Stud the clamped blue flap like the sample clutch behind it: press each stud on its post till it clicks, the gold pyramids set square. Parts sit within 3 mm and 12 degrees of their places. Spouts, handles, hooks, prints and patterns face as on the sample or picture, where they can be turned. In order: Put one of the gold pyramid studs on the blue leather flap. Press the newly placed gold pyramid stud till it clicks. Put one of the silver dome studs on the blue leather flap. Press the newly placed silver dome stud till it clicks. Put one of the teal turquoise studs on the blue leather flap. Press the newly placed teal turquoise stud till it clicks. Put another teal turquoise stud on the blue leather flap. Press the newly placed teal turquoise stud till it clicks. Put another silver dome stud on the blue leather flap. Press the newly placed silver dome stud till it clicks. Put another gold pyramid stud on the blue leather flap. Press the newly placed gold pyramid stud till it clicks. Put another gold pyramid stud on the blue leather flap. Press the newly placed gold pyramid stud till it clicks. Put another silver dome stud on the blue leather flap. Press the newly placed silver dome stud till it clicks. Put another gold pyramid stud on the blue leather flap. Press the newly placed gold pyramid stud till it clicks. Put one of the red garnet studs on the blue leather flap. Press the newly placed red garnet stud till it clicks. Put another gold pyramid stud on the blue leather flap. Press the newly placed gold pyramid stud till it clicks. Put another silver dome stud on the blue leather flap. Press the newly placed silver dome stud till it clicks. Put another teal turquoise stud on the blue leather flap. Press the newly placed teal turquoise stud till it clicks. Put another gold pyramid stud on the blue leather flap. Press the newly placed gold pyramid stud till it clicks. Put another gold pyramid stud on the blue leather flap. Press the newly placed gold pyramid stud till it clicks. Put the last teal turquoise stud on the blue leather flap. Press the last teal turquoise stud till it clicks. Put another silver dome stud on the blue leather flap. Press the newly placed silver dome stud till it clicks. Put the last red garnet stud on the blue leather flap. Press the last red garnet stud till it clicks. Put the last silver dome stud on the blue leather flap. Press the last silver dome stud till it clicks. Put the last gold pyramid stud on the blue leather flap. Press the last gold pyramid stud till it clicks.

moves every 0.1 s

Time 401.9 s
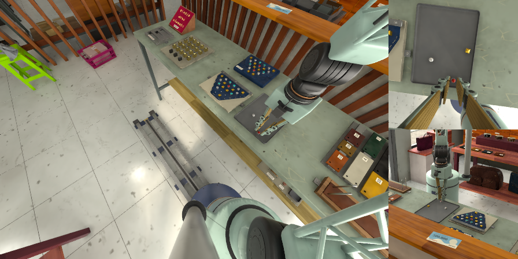C563 R580637323500600500564500423022e568444277

hold
R500506499
R500511499
R500511500
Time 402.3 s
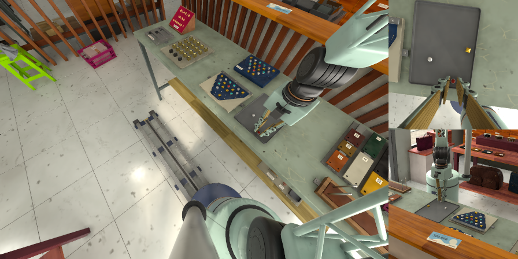C563 R580640322500600500563500423022e569445280

R500508500
R500506500
hold
R500501500
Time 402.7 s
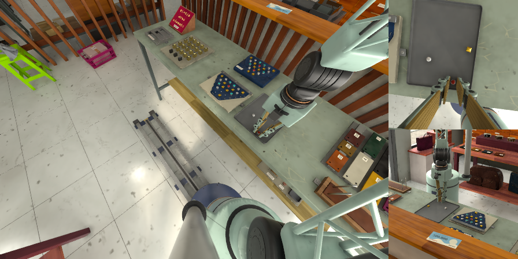C563 R580642323500600500563500423022e569447283

R500500501500500500478
hold
R500500500
hold
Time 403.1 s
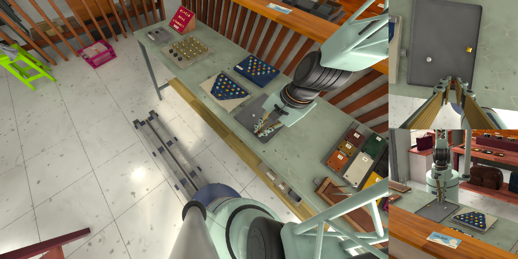C563 R580642323500600500563500423014e569447284

hold
hold
R500491500
R499481501
R494476508
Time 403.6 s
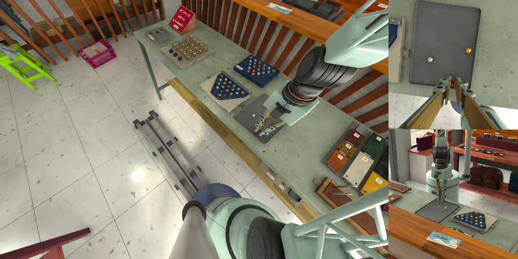C563 R580638323500600500563500423014e568445279

R489478519
R482483530
R476488539
R472494544
